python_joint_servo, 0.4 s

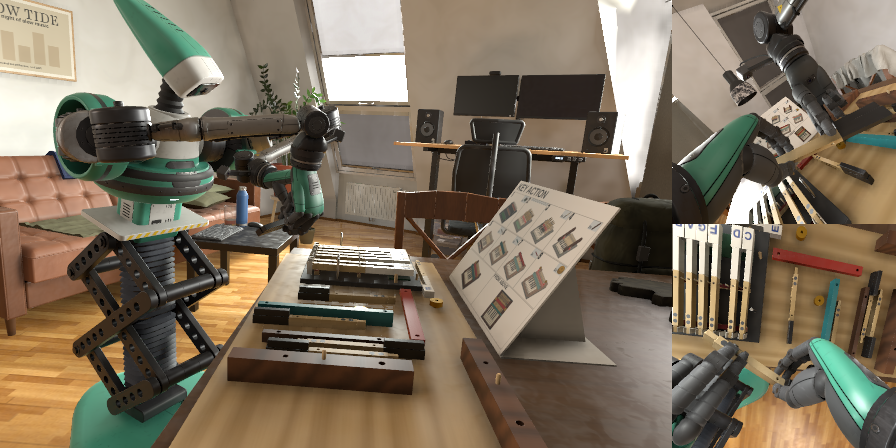R joints 106 22 -84 70 -78 101 -129, 517 -44 168, -75 6 -66, 66 5 -75, 10, tips 15 34 125, 24 59 126, 7 59 126, -10 40 66, -22 39 59. L joints 121 33 -115 137 14 -94 113, 505 36 179, 64 -1 -77, -77 1 -64, 11, tips 14 -32 124, 23 -57 126, 6 -59 125, -10 -43 56, -22 -42 50. Torso joints 166. Base. Camera 1084 -758 352, -52 83 -20, 84 54 5
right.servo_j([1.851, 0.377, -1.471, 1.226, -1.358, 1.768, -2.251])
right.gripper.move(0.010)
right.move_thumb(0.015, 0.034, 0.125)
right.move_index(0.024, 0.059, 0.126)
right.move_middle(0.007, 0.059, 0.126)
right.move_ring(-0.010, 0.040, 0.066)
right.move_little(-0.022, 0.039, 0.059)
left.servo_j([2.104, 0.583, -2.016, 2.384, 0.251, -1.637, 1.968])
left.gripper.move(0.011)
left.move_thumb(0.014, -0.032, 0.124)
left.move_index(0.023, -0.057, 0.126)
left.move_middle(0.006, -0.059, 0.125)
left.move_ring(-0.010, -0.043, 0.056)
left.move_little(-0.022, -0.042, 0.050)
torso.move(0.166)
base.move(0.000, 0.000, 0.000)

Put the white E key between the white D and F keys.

right.gripper.move(0.000)
right.move_thumb(0.016, 0.049, 0.120)
right.move_index(0.022, 0.053, 0.124)
right.move_middle(0.006, 0.051, 0.123)
right.move_ring(-0.010, 0.040, 0.063)
right.move_little(-0.021, 0.039, 0.056)
left.gripper.move(0.000)
left.move_thumb(0.017, -0.049, 0.119)
left.move_index(0.021, -0.045, 0.122)
left.move_middle(0.006, -0.054, 0.123)
